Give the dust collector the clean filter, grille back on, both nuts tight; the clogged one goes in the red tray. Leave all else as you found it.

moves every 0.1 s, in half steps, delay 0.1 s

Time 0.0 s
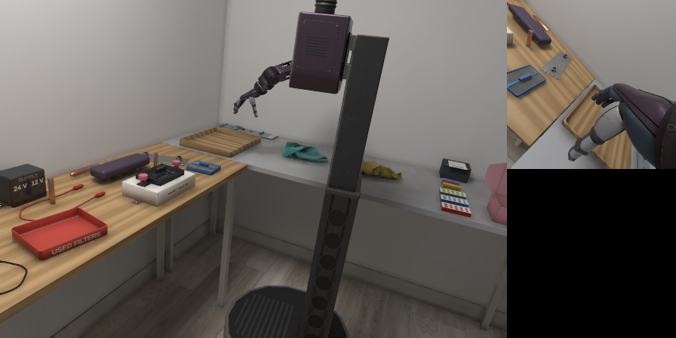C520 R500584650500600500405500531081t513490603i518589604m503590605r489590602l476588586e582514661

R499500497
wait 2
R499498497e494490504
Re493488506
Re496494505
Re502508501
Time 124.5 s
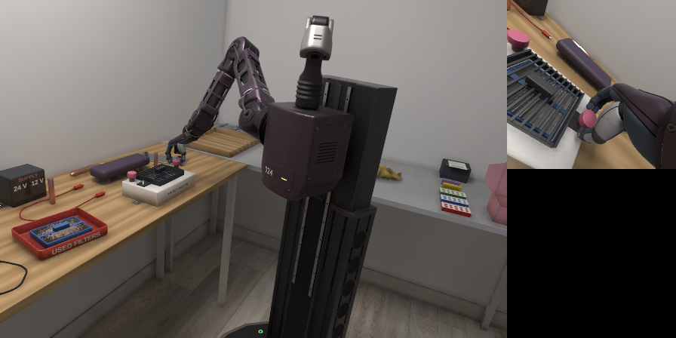C520 R440619565500600499408500538032t512517605i519562605m506561605r491534555l482533550e497520570

Rt500505500i500496500m500495500
Rt500499500i500496500m500495500
Ri500496500m499500500
R499498497500508500500t500500499i500496500e500506504
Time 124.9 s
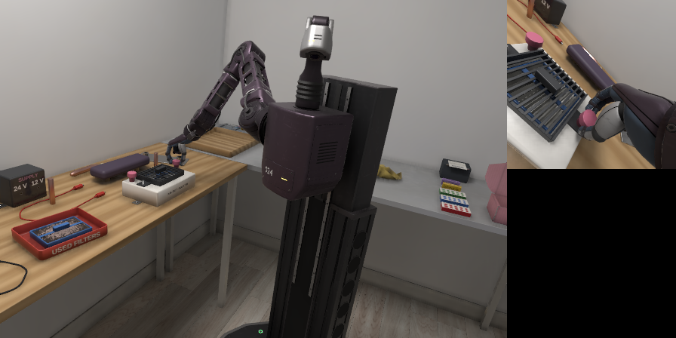C520 R440619565500600500406500534027t512518605i520557605m506557606r491534555l482533550e498520571

R499498497500528500500t500505499i501500500m500498499e499512508
R499498497500554500500t501513497i500498499m500494498r500500499l501500499
R499500497500584500500t502515497i499496499m500493498r500500497l501500498
R499500497500606500500
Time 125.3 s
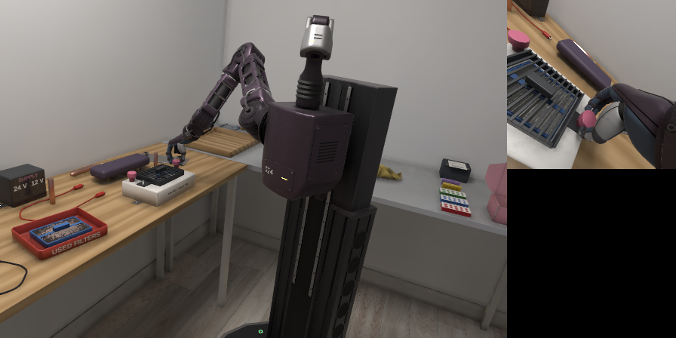C520 R440619565500600500418500558024t511519604i520556605m505556605r491534555l482533549e495523572

R499500497500616500500t503515497i499495499m500494498l501500498e432532498
R499500497500618500500t504516496i499494498m500493497r500500498l501500498e417520481
R499500497501616498500t504518495i499493498m500492497r500500498e409502463
R499500497501618498500t504519495m499491497r500500498l500500498e412492451
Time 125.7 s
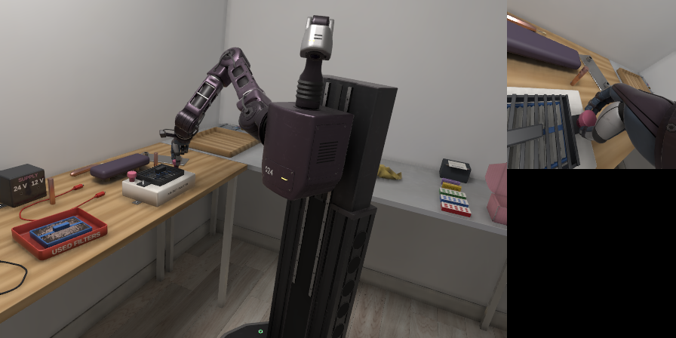C520 R440619565500600500496500600023t511520604i520556605m506556605r492533552l483533547e479526568

R499500497500618500500i499493498r500500498l500500498e422490447
R499500497502618501500r500500498e429490445
R499500497502618501500i499492498r500501498l500501498e436492444
R499500497500616500500e444496447
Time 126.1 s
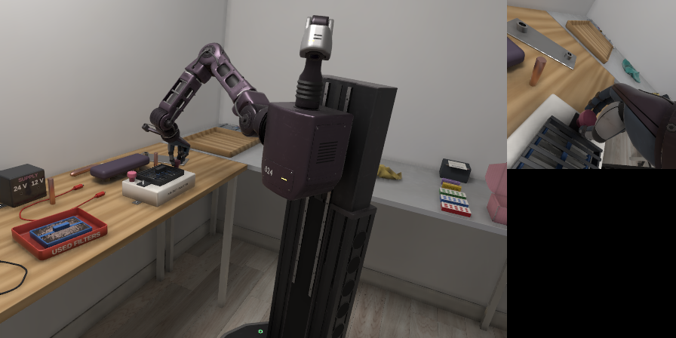C520 R440619565501600500564500577023t512521604i520556605m505556605r492533549l482533545e465524557

R499500497500618500500e450502452
R498500499501618503500e465514475
R498500499501616503500r500501499l500501499
R498500499499616502500
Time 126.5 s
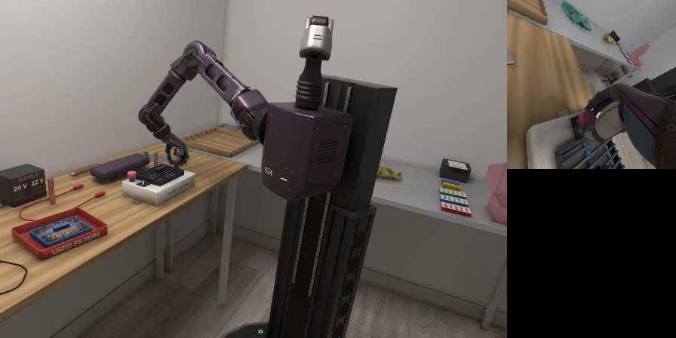C520 R440619565500600501600500504023t512521604i520557605m505556605r492534548l482534543e458526552

R498500499500616500500
R499500497500616500500
R499500497500616500500t503516495i499490497m500490496r500501499
R499500497499616502500
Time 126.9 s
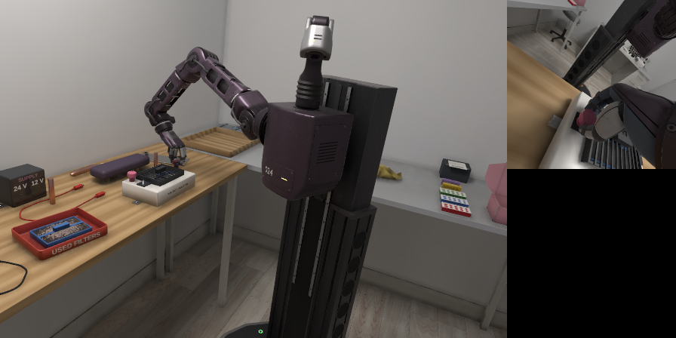C520 R440619565500600500570500429023t513522604i520557605m505556605r492535548l482535543e463528558

R501500498499618502500
R501500498500616500500
R499500497500616500500
R499500497500614500500
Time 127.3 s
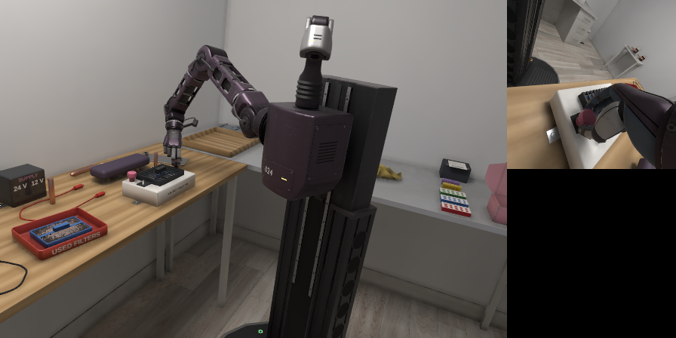C520 R440619565500600500494500400022t513521604i521557605m505555605r492536547l482535543e471523561

R499500497500616500500
R499500497500610500500t500512497i499494498m500495498
R499500497500588500500t500503500i500499500m500499500
R499500497500560500500t500499500i500502500m500502500
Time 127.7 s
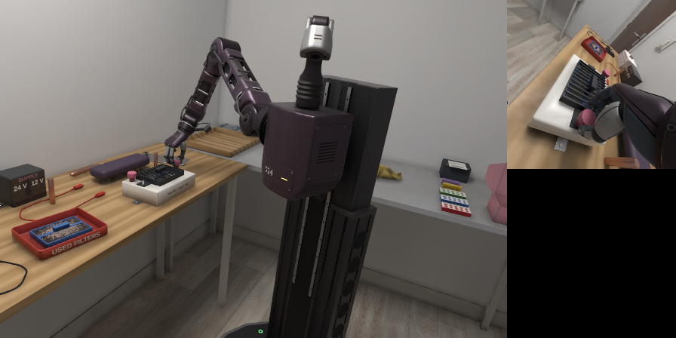C520 R440619565500600500424500435023t513520604i521556605m504555605r492536547l482535543e482517564

R499500497500530500500t501497500i500504500m500504500
R499500497500502500500t501494500i500507500m500508500r500500501l500500501
R499500497502474501500t501493499i500508500m500509500r500500503l500499502
R499498497502446501500t500496500r500499503l500499502
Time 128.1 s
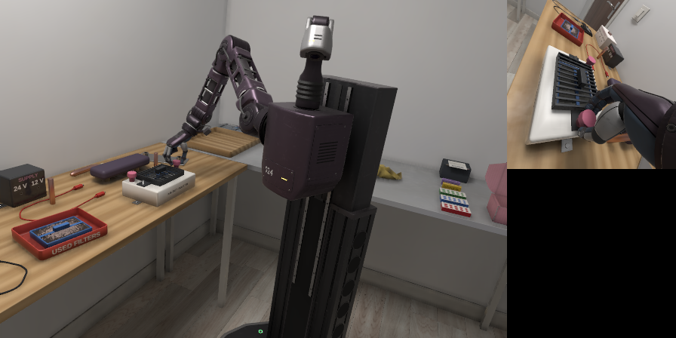C520 R440619565500600500415500448034t513515605i521562605m505561605r492536547l482535543e484517564

R499498497500414500500i499502500m501503500r500498505l501499505
R502500496500394500500r500499503l500500503
R502502496500386500500r500500503l500500502
R501500498500384500500r500500503l500500501
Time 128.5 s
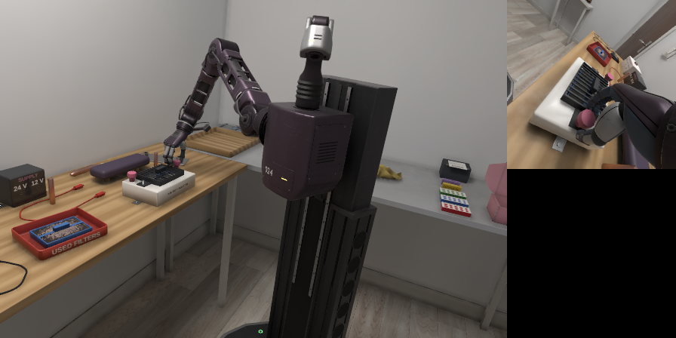C520 R440619565499600500462500408041t513512604i520565605m505566605r492534552l482534547e473522562

R503500499501384498500r500500502l500500501
R503500499501386498500r500499502l501499503e454532486
R501500498500384500500
R501498498500384500500l500500501
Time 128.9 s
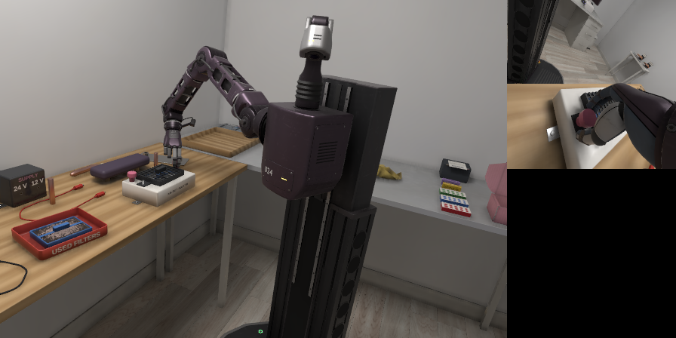C520 R440619565500600500543500410041t513512605i520565605m505566605r492534555l482533549e464528559

R501498498502384501500
R501498498502386501500
R501498498502386501500e469480455
R501498498502384501500
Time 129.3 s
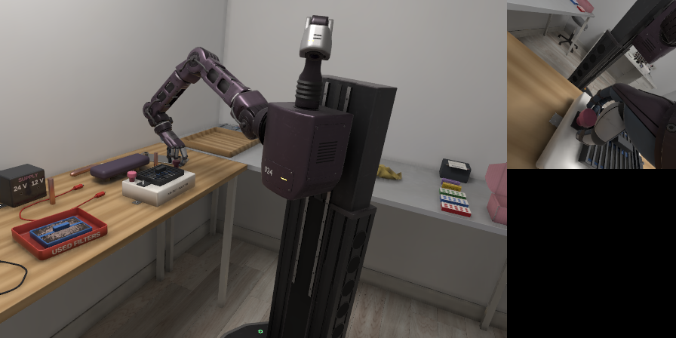C520 R440619565499600500598500482041t513512605i520565605m505566605r492533555l482533550e459526553

R501498498501386498500
R501498498500384500500
R502500501500384500500
R501498498502384501500
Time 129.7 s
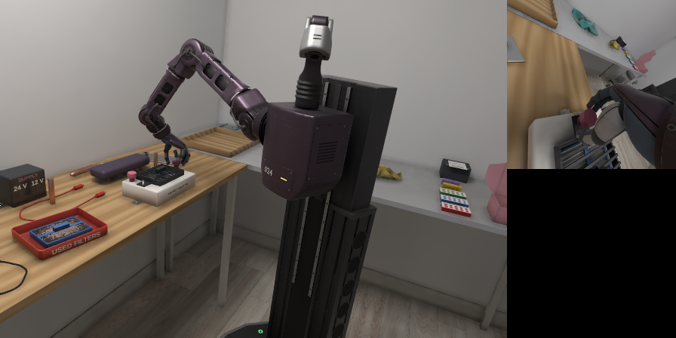C520 R440619565500600500585500552041t513512605i520565605m505566605r492533555l482533550e457519545

R500498500502386501500
R502498501500386500500e517468485
R502498501500386500500e538478524
R500498500500384500500
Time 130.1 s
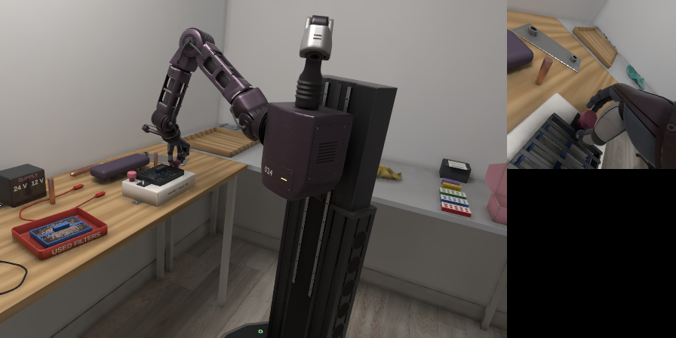C520 R440619565501600500519500598041t513512605i520565605m505566605r492533555l482533550e461512542

R499498497499384502500
R500498496499390502500e573500571
R500500496499406502500e584510579
R500500500502422501500e585518573
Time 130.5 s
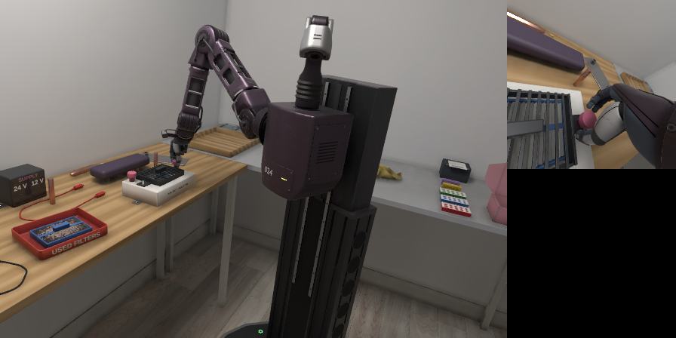C520 R440619565500600499443501582041t513512605i520565605m505566605r492533555l482533550e475512555

R498498499502430501500t500504500i500497500m500497500e598528577
R499498497502436501500t500505500i500495500m500495500e609542577
R499498497499442502500t500505500
R500498500499460502500t499505500i500496500m500495500
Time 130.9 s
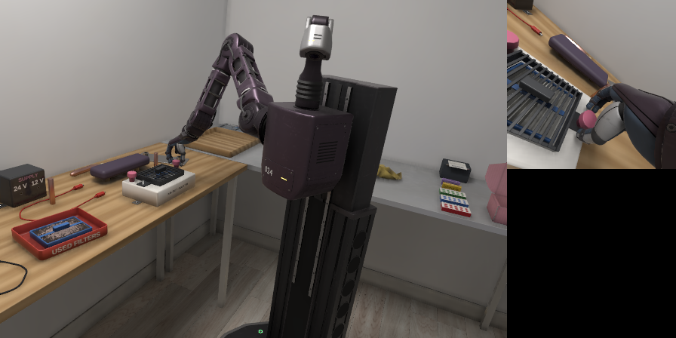C520 R440619565500600500411500546034t513516605i520562605m505562605r492533555l482533550e495519569

R499498497502482501500t499504500i500496500m500496500
Rt500504500i500496500m500496500
Rt500499500i500496500m500496500
Ri500496500m500495500
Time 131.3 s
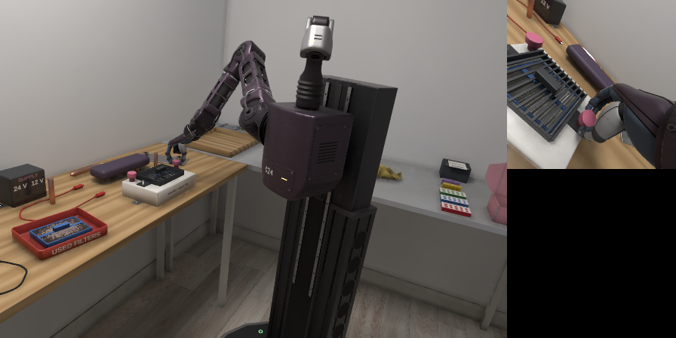C520 R440619565500600500406500534026t512519605i520557605m505557605r492533555l482533550e498520571

R498500499500510500500t501504499i499500500m500499500e502508505
R501500498500530500500t501512498i500498500m500498499r500501499l500500499e501514509
R502498496500558500500t502519495i499495498m499495497r500500497l501500498
R499500497500588500500t503520495i499492498m499493497
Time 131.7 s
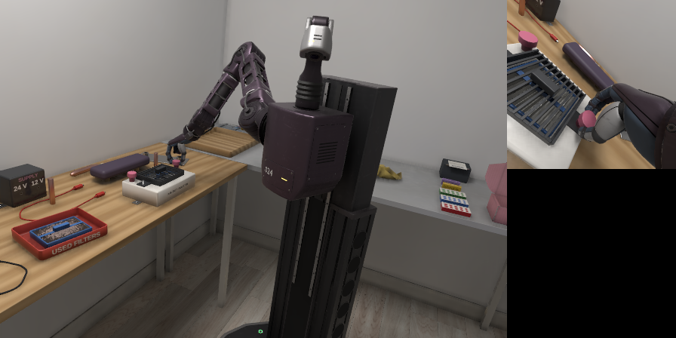C520 R440619565500600500412500547024t512520604i520557605m506557605r492534555l482533549e497522572

R496500498500608500500t503519495i499491498m500491497l501500498
R496498498500616500500i499491498r500500498l500500498e428530497
R499500497501616498500r500500498e415518481
R499500497501616498500r500500498l500500498e411504464
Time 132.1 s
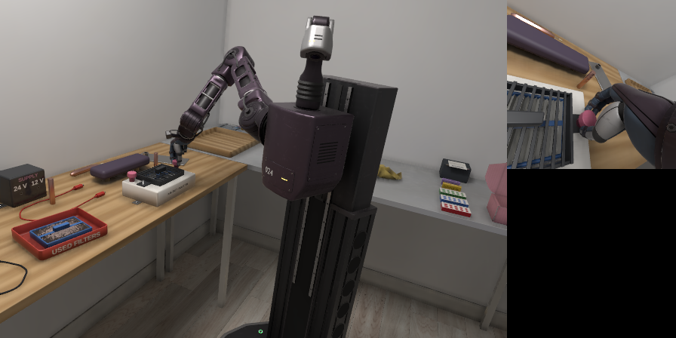C520 R440619565500600499478501597023t510520604i520555605m506556605r492533551l482533546e483527570

R499500497502618501500t505520494r500500498e416492453
R499500497502618501500e422488447
R499500497500618500500m499492497r500501498l500501498e432488444
R499500497500618500500e438490445
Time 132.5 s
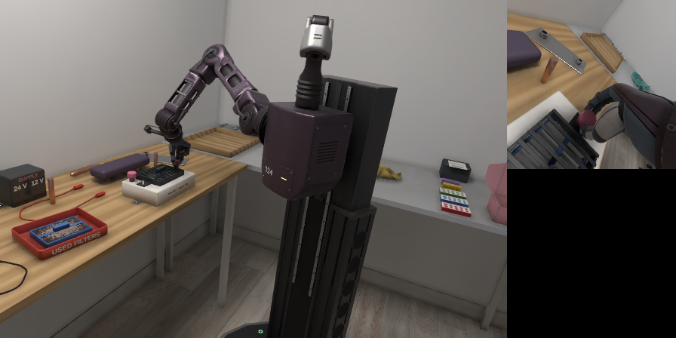C520 R440619565501600500548500588023t511521604i520556605m506556605r492533550l482533545e467524560

R499500497502618501500e444496447
R498500499502616501500e450502452
R498500499501616503500t504518495i498491497r499501499l500501499e469514476
R498500499499618502500
